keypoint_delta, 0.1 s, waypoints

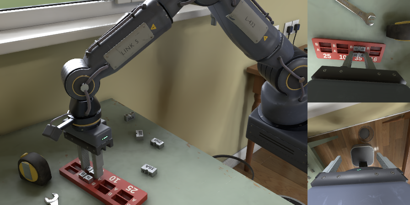R 270 220 1133, 0 100 0, 84 0 54, 110. L -147 441 544, 0 100 0, -79 0 62, 34. Camera 474, 0 45 89, 100 1 0

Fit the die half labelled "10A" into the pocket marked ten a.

R501500500499499501499500501 L510480500507500494493500507
